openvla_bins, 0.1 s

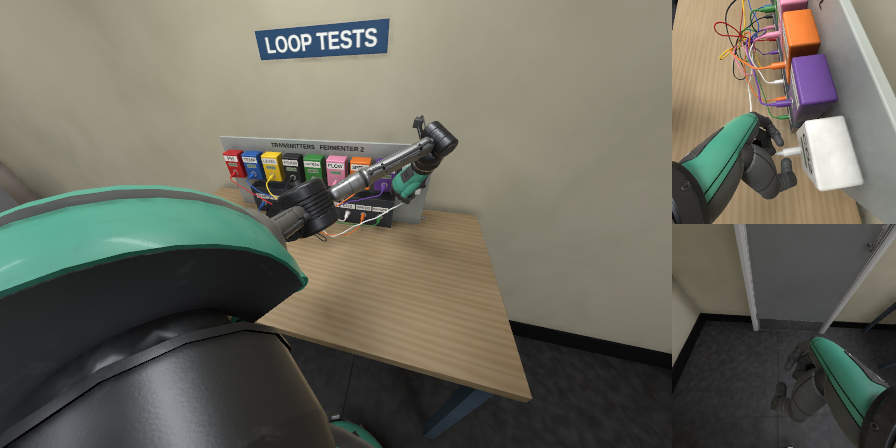R 584 382 93, 17 40 90, 80 48 -36, 11, tips 18 29 107, 18 65 108, 7 44 74, -10 40 66, -22 39 59. L 234 -98 701, 50 34 80, 85 -35 -38, 10, tips 18 -29 106, 18 -65 108, 7 -43 74, -10 -40 66, -21 -39 60. Base. Head 52 37. Camera 560, -6 -77 -64

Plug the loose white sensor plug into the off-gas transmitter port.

128 128 128 128 128 128 28 128 128 128 128 128 128 128 128 128 128 128 128 128 128 128 119 128 116 129 131 132 26 128 128 128 128 128 128 128 128 128 128 128 128 128 128 128 128 128 128 128 128
